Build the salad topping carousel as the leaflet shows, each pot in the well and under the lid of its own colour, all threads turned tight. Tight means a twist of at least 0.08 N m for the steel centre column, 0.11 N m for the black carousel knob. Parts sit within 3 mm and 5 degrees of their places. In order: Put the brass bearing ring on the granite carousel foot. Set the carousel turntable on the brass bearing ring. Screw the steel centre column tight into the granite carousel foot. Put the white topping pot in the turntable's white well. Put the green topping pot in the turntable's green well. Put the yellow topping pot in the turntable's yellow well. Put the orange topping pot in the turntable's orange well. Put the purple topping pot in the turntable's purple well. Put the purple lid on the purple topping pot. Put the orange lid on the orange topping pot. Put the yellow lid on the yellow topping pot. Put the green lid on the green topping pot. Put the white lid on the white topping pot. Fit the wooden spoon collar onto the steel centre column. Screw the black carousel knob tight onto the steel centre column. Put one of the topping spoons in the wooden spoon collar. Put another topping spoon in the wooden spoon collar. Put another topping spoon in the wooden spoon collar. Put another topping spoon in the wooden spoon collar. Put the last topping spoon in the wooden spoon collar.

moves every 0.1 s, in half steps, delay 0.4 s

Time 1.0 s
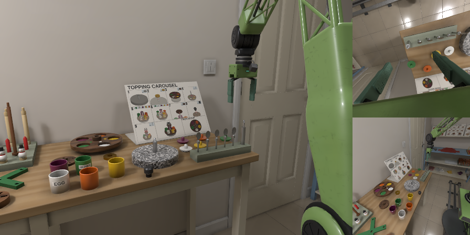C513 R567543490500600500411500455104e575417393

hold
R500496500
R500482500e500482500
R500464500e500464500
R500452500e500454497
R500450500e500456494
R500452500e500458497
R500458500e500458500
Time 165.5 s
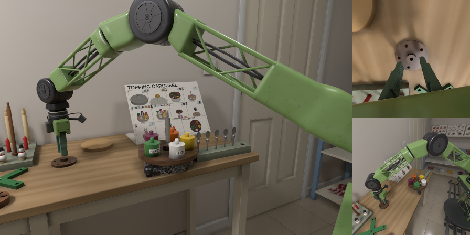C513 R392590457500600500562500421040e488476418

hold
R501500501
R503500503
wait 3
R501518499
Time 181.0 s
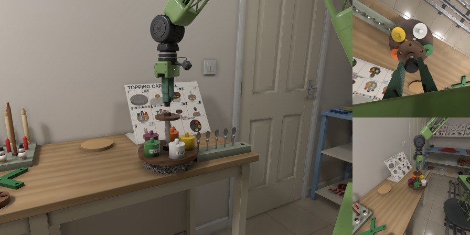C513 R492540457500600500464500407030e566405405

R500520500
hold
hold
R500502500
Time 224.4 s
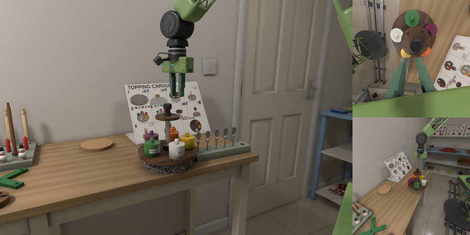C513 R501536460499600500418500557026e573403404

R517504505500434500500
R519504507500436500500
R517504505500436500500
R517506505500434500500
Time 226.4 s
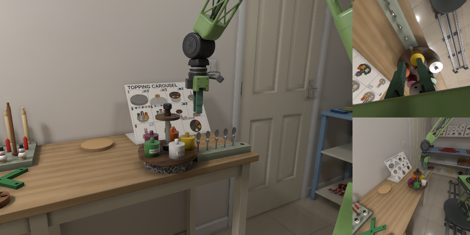C513 R520554466500600500525500403026e575404411

hold
R500502500
hold
hold
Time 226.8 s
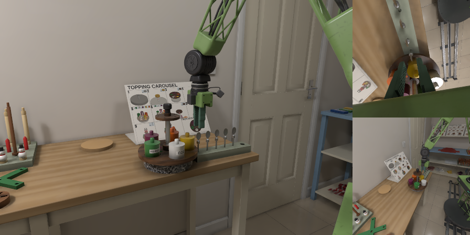C513 R521567466500600500542500409026e569409419

hold
R499514501
R497530503
R497536503
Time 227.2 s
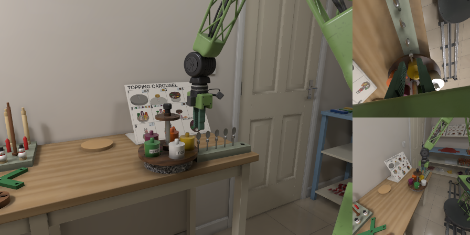C513 R521568466500600500542500409026e568410420

R499532499
R500526500
R500520500
R500512500501500501500
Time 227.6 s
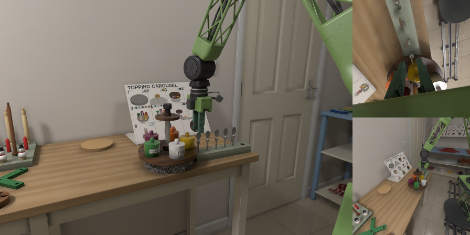C513 R520572467500600500542500409026e566411422

hold
hold
R500498500500500500474
hold
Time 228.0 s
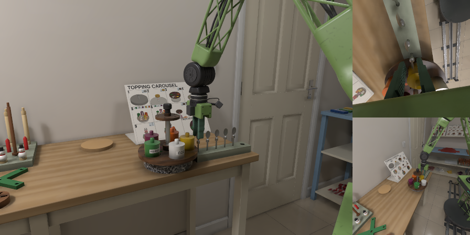C513 R520577466500600500542500409026e562414425

R500500500
hold
hold
hold
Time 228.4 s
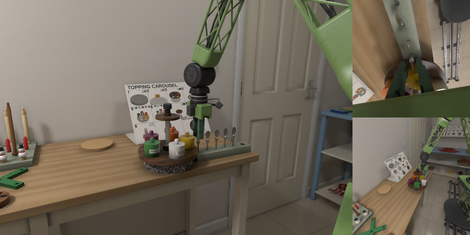C513 R520577466500600500542500409019e562414425

hold
hold
R500482500
R500462500
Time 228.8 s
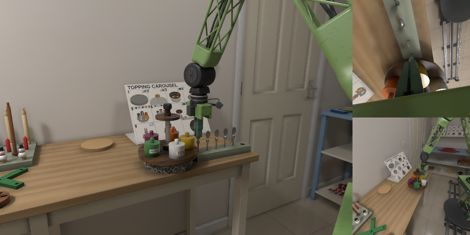C513 R520577466500600500542500409003e562414425

R501446499
R500442500
R499426499
R496408499500502500500
R493396496500504500500
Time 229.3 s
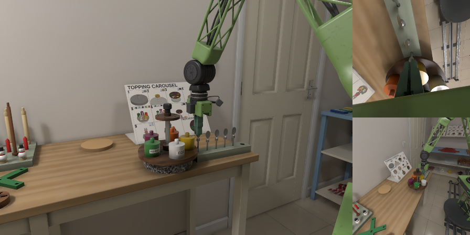C513 R521574466500600500542500409003e564412423

R490394493499506499500
R484394491499510499500
R478394488500514500500
R470398483500518500500
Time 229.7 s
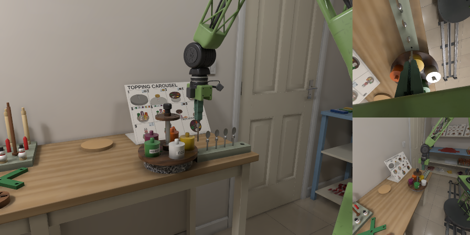C513 R520558466499600500541501409003e573405414

R460404479500524500500
R448420473500530500500
R441436469500534500500
R438454466499536501500
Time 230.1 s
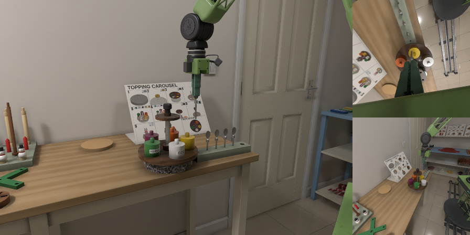C513 R517535464500600500534500406003e583399402

R437470465499538501500
R437494465500538500500
R440520468500534500500
R455554477499524501500
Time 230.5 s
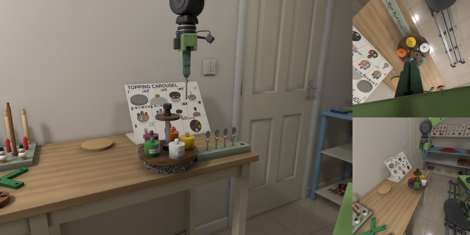C513 R507517459500600501514501401003e585397395

R474576487499514501500
R489570495500508500500
R497548497
R503522500
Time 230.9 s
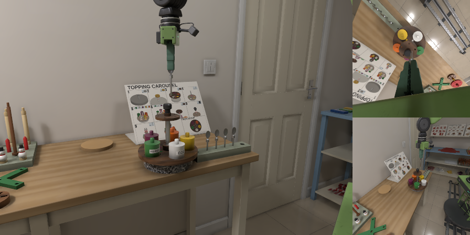C513 R494515451500600501487501401003e579398394

R501510501
hold
R500502500
hold
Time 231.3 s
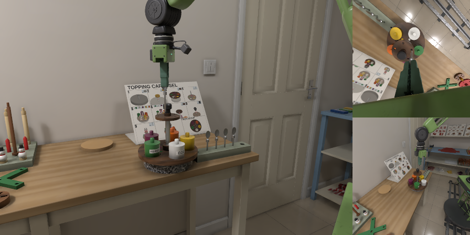C513 R490528449500600500479500402003e571401397

hold
hold
R499508501
R497518500
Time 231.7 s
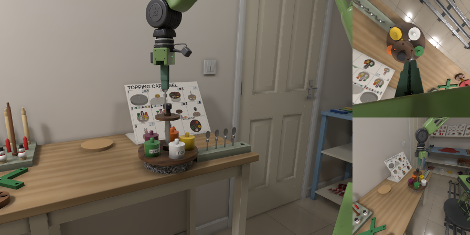C513 R490530450500600501479501402003e571402397

R497520500
R500516500
hold
R500504500
hold
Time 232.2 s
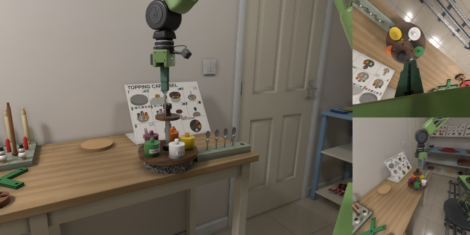C513 R490532450500600500479500402003e570402398

hold
R500520500
R500542500
R499554501
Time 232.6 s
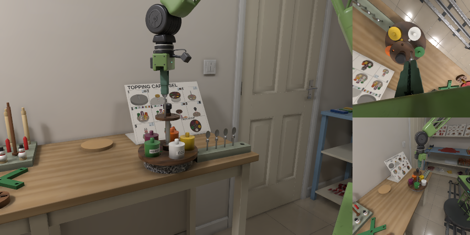C513 R490534450500600501480501402003e569403399

R500552500
R500540500
R500528500500500500510
R500514500500500500507
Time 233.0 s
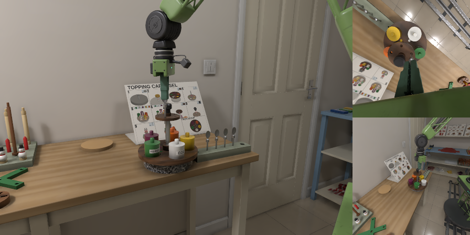C513 R490540450500600500480500402003e566404400

hold
hold
hold
R501500501
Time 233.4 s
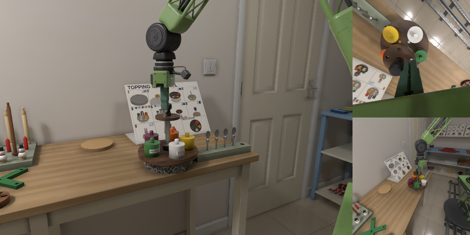C513 R490548450500600500480500402003e562407403

hold
hold
hold
hold
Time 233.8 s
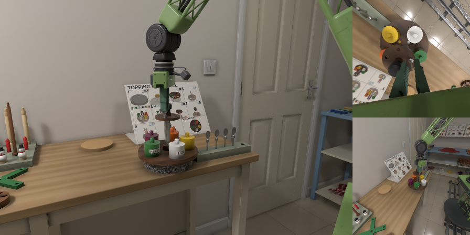C513 R490548449500600500480500402015e562407403

hold
R500484497
R498468496
R500462497
R501468501500498500500
R513466507500494500500
R530466515500488500513
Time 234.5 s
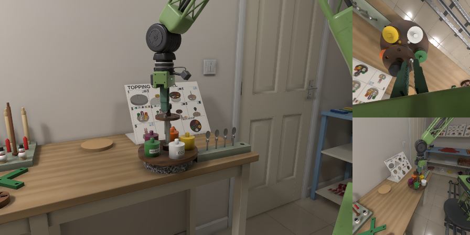C513 R490547450500600500480500402013e562406403

R553480528500476500500
R572498537500468500500
R583510543500464500500
R586518546500462500500
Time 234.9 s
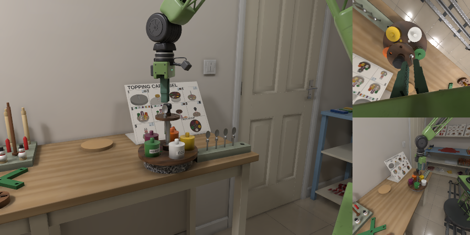C513 R491539450500600501481501402013e567404400

R586530546499460499500
R585540544500462500500
R578560540501466499500
R566578535501470499500
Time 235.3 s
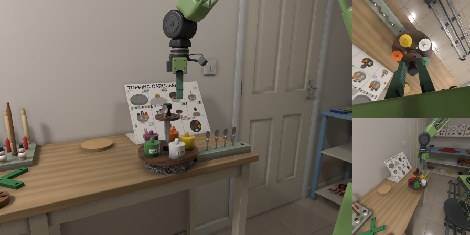C513 R505537457499600501503501400026e576401402

R547590525501478499500
R530590517501486499500
R514572508
R506550503500498500500
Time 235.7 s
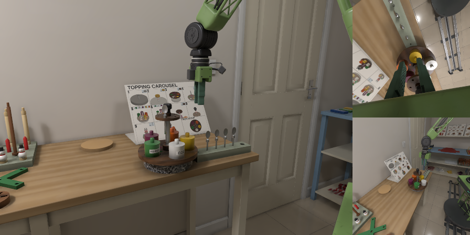C513 R523546466499600500530500405026e581401408

R503526500
hold
R500502500
hold
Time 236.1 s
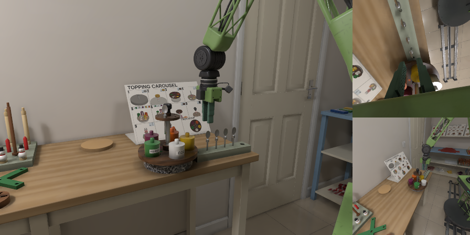C513 R530564471500600500541500409026e575407420

hold
R499516501
R499530501
R499538501
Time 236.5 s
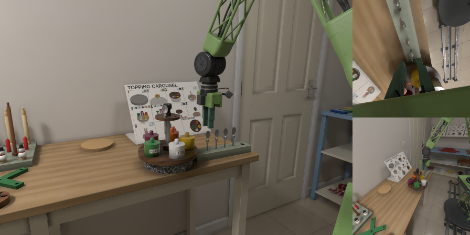C513 R530568470500600500542500409026e573409422

R500534500
R501528501
R501522501
R500508500
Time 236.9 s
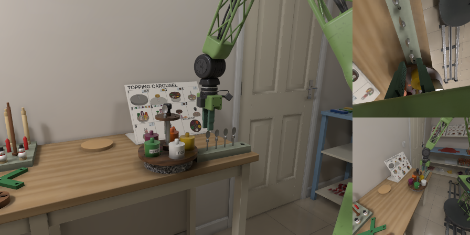C513 R530571471500600500541500409026e571410424

hold
R500500500500500500474
hold
hold
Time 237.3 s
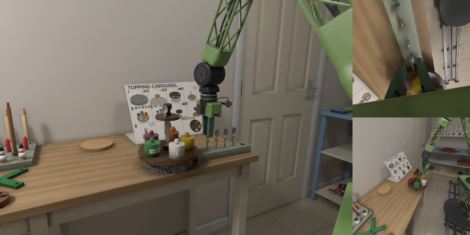C513 R530577471500600500541500409026e568413428

hold
hold
hold
hold
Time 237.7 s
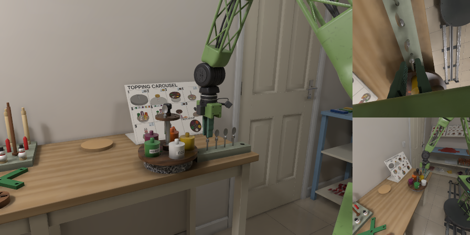C513 R530578471500600500541500409014e568413429

hold
R500482500
R500462500
R500450500
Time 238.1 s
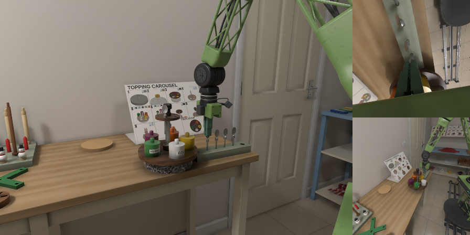C513 R530578471500600500541500409003e568413429

R499446499
R494432497499498499500
R491416495500496500500
R481408491500490500500
